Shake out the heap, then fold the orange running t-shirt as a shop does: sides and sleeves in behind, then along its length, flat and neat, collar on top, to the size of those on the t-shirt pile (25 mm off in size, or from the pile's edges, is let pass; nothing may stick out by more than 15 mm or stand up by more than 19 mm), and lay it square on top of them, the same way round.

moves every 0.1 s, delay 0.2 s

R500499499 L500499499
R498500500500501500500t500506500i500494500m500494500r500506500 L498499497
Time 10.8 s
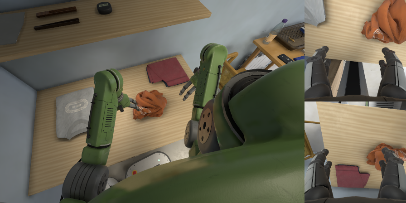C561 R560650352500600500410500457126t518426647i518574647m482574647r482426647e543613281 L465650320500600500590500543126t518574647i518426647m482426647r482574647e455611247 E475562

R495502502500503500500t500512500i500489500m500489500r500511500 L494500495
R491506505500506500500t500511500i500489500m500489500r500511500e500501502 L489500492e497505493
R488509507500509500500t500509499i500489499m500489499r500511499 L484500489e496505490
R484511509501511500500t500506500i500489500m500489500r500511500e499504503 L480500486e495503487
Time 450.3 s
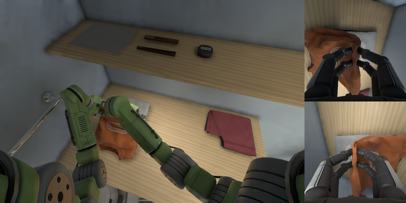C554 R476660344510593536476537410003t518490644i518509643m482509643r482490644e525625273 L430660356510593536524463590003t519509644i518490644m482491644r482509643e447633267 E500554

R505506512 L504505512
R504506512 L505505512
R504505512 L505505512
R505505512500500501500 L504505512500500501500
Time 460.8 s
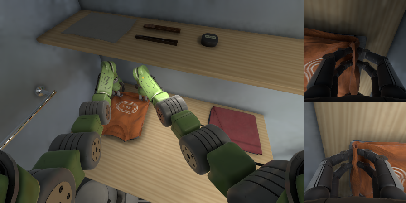C554 R489681393503599513479514403003t518490644i518509644m482509644r482490644e520600316 L443681403503599513521486597003t519509643i518489644m482490644r482509643e447608318 E500554

R502500499
R502500498
hold
hold
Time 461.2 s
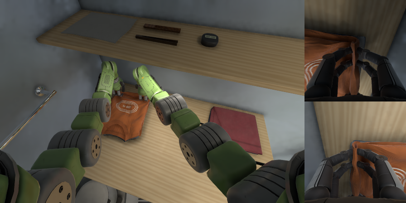C554 R489682393504599514478515403003t518490644i518509644m482509644r482490644e519599316 L443681403503599513522487597003t519509643i518489644m482490644r482509643e448606319 E500554

hold
hold
R502498497
hold
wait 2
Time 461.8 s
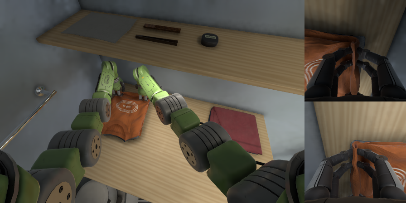C554 R489681393503599514478515403003t518490644i518509644m482509644r482490644e519600316 L443681403503599513522487597003t519509643i518489644m482490644r482509643e448606318 E500554

Rt500526484i500464475m500464475r500537474 Lt499476485i500538473m500537474r500465476
Rt500511494i500482490m500481490r500519490 Lt499490495i500520489m500520489r500482491
Rt500493501i500506501m500505501r500495501 Lt500508502i500496500m500495500r500506502
Rt500486503i500515503m500514503r500486503 Lt500515503i500487502m500486502r500515503
Rt500486502i500517503m500516503r500484502 Lt500516503i500484502m500484502r500517503
Rt500490502i500514503m500514503r500487502 L501499498i500486502m500487502r500515502
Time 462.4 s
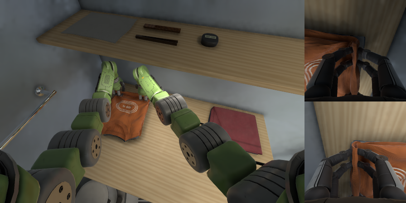C554 R489681393503599514478515403014t518484645i518514644m482513645r482486645e519600316 L443681403503599513522486597013t519516645i518486645m482486645r482514645e448606318 E500554

Rt500497501i500505501m500505501r500495501 Lt500503500i500495501m500495501r500505501
Rt500501500r500500501 Lt500499500m500500501
Ri500498500r500502500 Li500501500r500498500
Rm500499499 Li500501500m500501500
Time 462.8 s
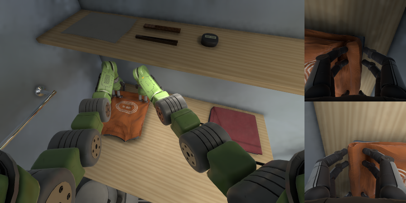C554 R489681393503599514478514403034t518476647i518525647m482525647r482475647e519600316 L443681403503599513522486597033t519525647i518475646m482475647r482525647e448606319 E500554

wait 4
L501498497
hold
hold
hold
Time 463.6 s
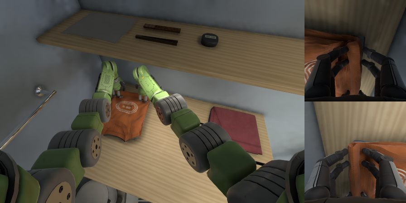C554 R489681393503599514478514403032t518476647i518524647m482524646r482476647e519600316 L443681403503599513522486597032t519524647i518476646m482476647r482525647e448607318 E500554

R502498498t500495500i500506500m500505501r500495500 L501498499t500505500i500494500m500494500r500505500
R502497499t500493500i500507500m500507501r500493500 L502496500501500500500t500507500i500493500m500493500r500506500
R503495501m500506500 L502494501r500506500
R503493501501500500500 L502494502501500499500
R502491500502500500500 L502492501502500499500
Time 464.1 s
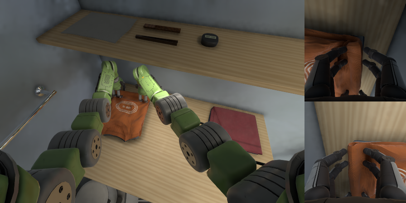C554 R490681394503599514478514403044t518470647i518529647m482530647r482470647e519599317 L444680404503599514522486597044t519530647i518471646m482470647r482530647e448606318 E500554

R502491498502500500500 L501491499
R502490498502500500500 L501490497502500500500
R502490497503500499500 L501489498503500500500
R501490497 L501490497
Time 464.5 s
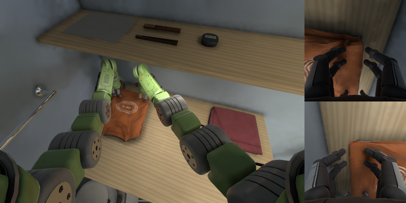C554 R490677395504599517478517404046t518469647i518531647m482531646r482469647e520601315 L444677405504599516521483596046t519531647i518469646m482469647r482531647e448607317 E500554

R501490497502500500500 L500490498502500499500
R501490497 L500491498
R501492496501500499500 L500491497501501500500
R501491497501501499500 L500490497502501500500
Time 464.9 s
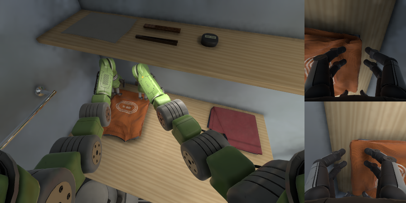C554 R490674394504598520478520404046t518469647i518531647m482531646r482469647e521605312 L444674405505598519521480596046t519531647i518469646m482469647r482531647e447610315 E500554

R501491496502501500500 L500490496
R500490495 L500491495501500500500
R500491494501500500500 L500491495501500500500
R500491494501500499500 L500492494502500500500
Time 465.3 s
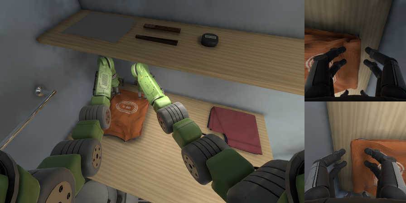C554 R490670393505597522478522405046t518469647i518531647m482531646r482469647e521606310 L444670404505598521522478595046t519531647i518469646m482469647r482531647e447611313 E500554

R500492493501500499500 L499491494
R499492493502501500500 L499492494501501500500
R499492492 L499491494501501499500
R499493493501500500500 L500492494
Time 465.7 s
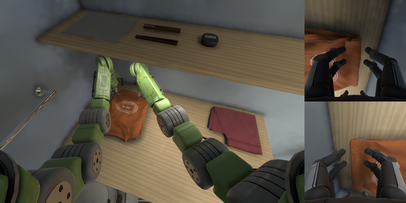C554 R489667391506597524477524406046t518469647i518531647m482531646r482469647e521608307 L443667402505597523523476594046t519531647i518469646m482469647r482531647e447613310 E500554

R499493494 L500493494501500500500
R500495495501500499500 L500495495
R501496496 L500497496
hold
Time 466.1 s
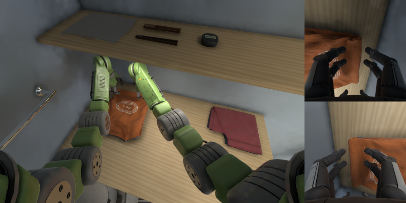C554 R488664389506597525477526406046t518469647i518531647m482531646r482469647e521609305 L443664400506597525523475594046t519531647i518469646m482469647r482531647e447615308 E500554

hold
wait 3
R500499499
L501499499
hold
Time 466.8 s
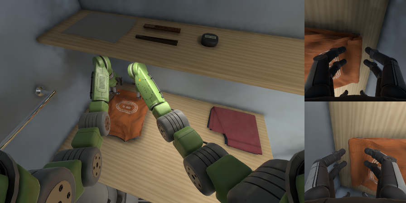C554 R488664389506597525477526406046t518469647i518531647m482531646r482469647e521609305 L442664400506597525523475594046t519531647i518469646m482469647r482531647e447615308 E500554

R501500499
hold
Rt500498500i500503499m500503500r500498499 Lt500503500i500497500m500497500r500503500
R501499496t500492500i500508499m500508500r500492499 L500498497t500508500i500491500m500492500r500508500
R501498493t500487500i500514500m500513500r500487500 L498498494t500513500i500486500m500486500r500514500
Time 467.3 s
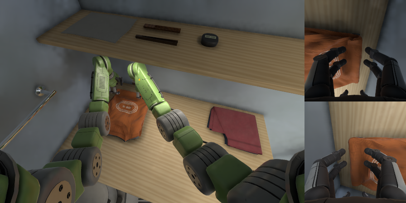C554 R488664389506597525477526406047t518469647i518531647m482531646r482469647e521609305 L442664400506597525523475594047t519532647i518469646m482469647r482531647e447615308 E500554

R501498489t500488500m500512500r500488500 L496498491t500511500i500488500
R500497487499501501500i500508500r500492500 L495498488
R499498484 L494497486499501500500
R499497483 L492497485
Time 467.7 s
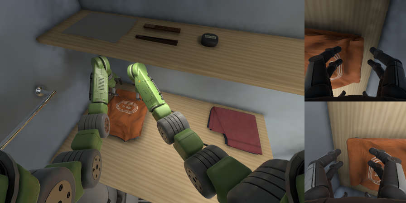C554 R488664385506597525477525406073t518455647i518544647m482544647r482456647e521611302 L441663397506597525523474594072t519544647i518456647m482456647r482544647e446617306 E500554

R500498481499500500500 L491497484
R500497481498500500500 L492497484499500500500
R500497481 L493497484498500501500
R500498482499501500500 L492497485498500501500
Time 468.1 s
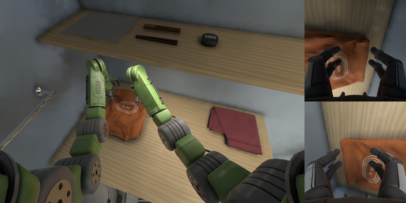C554 R487663378506597523476524406075t518455647i518545647m482545646r482455646e522614297 L437663391506597524524476594074t519545647i518455646m482455647r482545647e445619301 E500554

R500498482 L492498484
R500498482498500500500 L492497484499501500500
R499497483 L493497486
R500497486 L494498488499500501500
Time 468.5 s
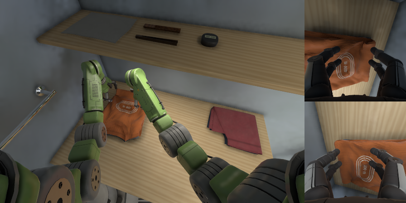C554 R487662371506597522476522406075t518455647i518545647m482545646r482455646e524617293 L433662385506597522524477594074t519545647i518455646m482455647r482545647e444621297 E500554

R500499489499501500500 L496498490498500501500
R500499492 L498498493
hold
L500500498
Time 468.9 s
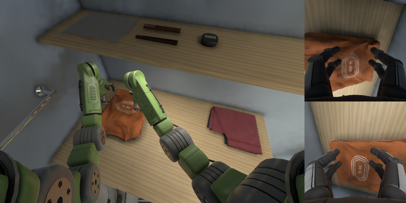C554 R486662366506598520475521406075t518455647i518545647m482545646r482455646e524618290 L431661381505598520525479595074t519545647i518455646m482455647r482545647e443621295 E500554

hold
hold
R501499496 L500499496
R501499493500500501500 L499499493
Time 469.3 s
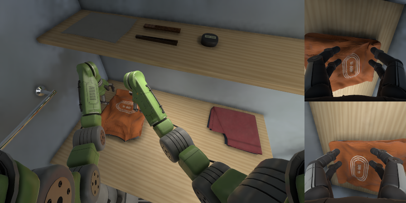C554 R486662366506598520475521405075t518455647i518545647m482545646r482455646e524618290 L431662380505598520525479595074t519545647i518455646m482455647r482545647e443621295 E500554

R500499489 L497498490
R499499486499500500500 L495498487499500500500
R498499483 L494499484
R498500481499500500500 L493499483
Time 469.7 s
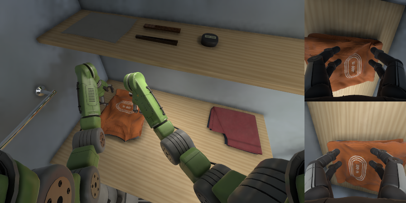C554 R486662362505598520475521405075t518455647i518545647m482545646r482455646e525619288 L429661377505598519525480595074t519545647i518455646m482455647r482545647e443623292 E500554

R499500480499500501500 L493499482499500501500
R498499480498500501500 L493499482498500501500
R498499480 L493499482
R498499481 L493500482499500500500
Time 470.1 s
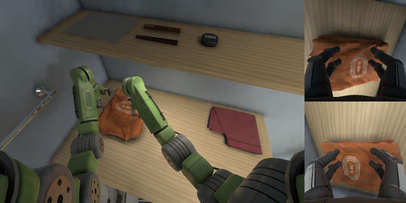C554 R485662354504598518475519405075t518455647i518545647m482545646r482455646e526621283 L426661370505598518525481595074t519545647i518455646m482455647r482545647e442624288 E500554

R499500480499500500500 L493500482499500500500
R498499481 L493499482498500500500
R499500482498500500500 L494499483
R499500485 L494499486499500501500
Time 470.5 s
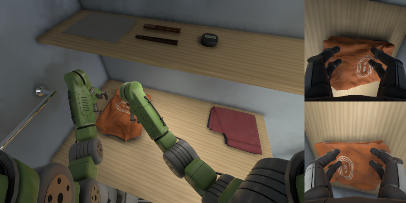C554 R484662346504598517475518405075t518455647i518545647m482545646r482455646e527622278 L423662362505599516525483595074t519545647i518455646m482455647r482545647e442625283 E500554

R499500488 L496499490
R500499492 L498499493
L499499495
R501500498
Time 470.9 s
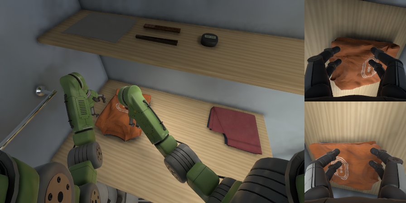C554 R483662342504599516475517405075t518455647i518545647m482545646r482455646e528623276 L420661358504599516525484595074t519545647i518455646m482455647r482545647e442626280 E500554

hold
hold
R504500498499500502500t500506500i500494500m500494500r500506500 L498500500499500501500t500494500i500506500m500505500r500494500
R508502496499500504500t500511500i500489500m500489500r500511500 L495501501498500502500t500489500i500511500m500511500r500489500
R512505494499499505500t500509499i500486499m500486499r500514499 L490502503498500503500t500491499i500514499m500514499r500486499
